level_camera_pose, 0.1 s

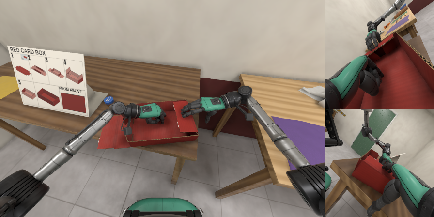R 154 463 345, -48 87 -4, -87 -49 -9, 96, tips 15 -23 117, 21 120 117, 4 121 118, -12 118 116, -28 105 102. L -7 492 345, 37 92 11, -89 39 -25, 0, tips 21 -44 80, 17 -49 124, 6 -43 74, -10 -40 66, -22 -39 60. Base. Head 0 42. Camera 1306, 0 75 66, 100 0 0
R539616336452587496413451491096t500500500i500500500m500500500r500500500l500500500 L498623336537592511411539475000t500500500i500500500m500500500r500500500l500500500 B500500500 E500500

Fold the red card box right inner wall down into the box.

R538616336455589495411454491096t500503502i500489506m500485508r500492504 L498625336536593510411537475000t501500500i501510496 E499500
